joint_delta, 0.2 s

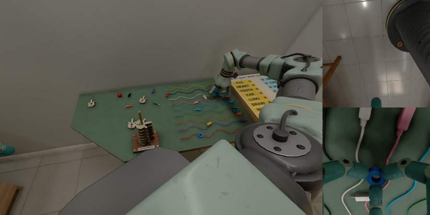R joints 66 81 -87 71 -110 82 5, 372 -654 25, 0 0 -100, -77 64 0, 20, tips 0 -19 132, 14 8 132, -16 8 132. L joints 125 54 -94 126 -101 120 -58, 348 239 340, 0 0 -100, 0 -100 0, 142, tips 0 82 147, 71 -41 147, -71 -41 147. Torso joints 328. Base. Head -34 50. Camera 88 -45 598, 53 -36 -77, -56 -83 0

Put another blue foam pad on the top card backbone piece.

R552538522622431591556485t500502499i497498498m503499498 B500500500
